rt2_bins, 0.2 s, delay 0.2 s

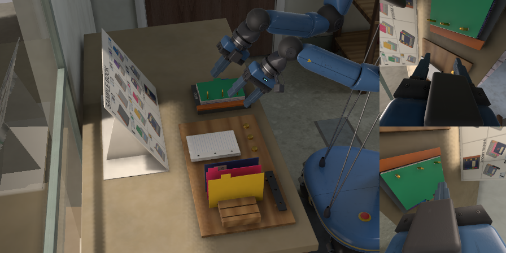R 631 -41 102, 64 5 -76, 77 0 64, 0. L 575 84 83, 68 -3 -73, -73 0 -68, 60. Base. Camera 877 1413 1109, -8 -76 -64, -99 14 -5

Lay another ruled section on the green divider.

0 137 159 124 128 128 128 255 146 162 127 127 163 129 93 128 128 128
